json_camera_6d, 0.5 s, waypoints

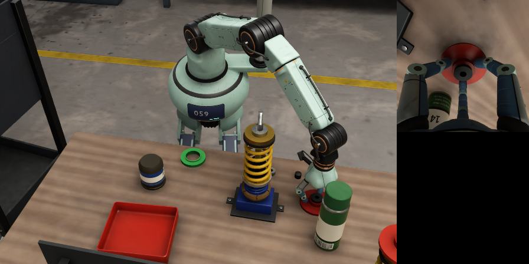R 367 208 1385, 4 75 66, 100 -5 -1, 51, tips 0 -33 146, 28 17 146, -29 17 145. Base. Camera 1097, -4 -76 -65
{"arm": {"position": [0.367, 0.208, 1.385], "rotation": [-0.027, -0.655, 0.755, 0.999, -0.048, -0.005], "gripper": 0.051, "thumb": [0.000, -0.033, 0.146], "index": [0.028, 0.017, 0.146], "middle": [-0.029, 0.017, 0.145]}, "base": [0.000, 0.000, 0.000]}

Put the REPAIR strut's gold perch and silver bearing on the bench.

{"arm": {"position": [0.313, 0.046, 1.307], "rotation": [0.072, -0.660, 0.748, 0.997, 0.020, -0.079], "gripper": 0.095, "thumb": [0.000, -0.056, 0.147], "index": [0.048, 0.027, 0.146], "middle": [-0.048, 0.028, 0.146]}, "base": [0.000, 0.000, 0.000]}
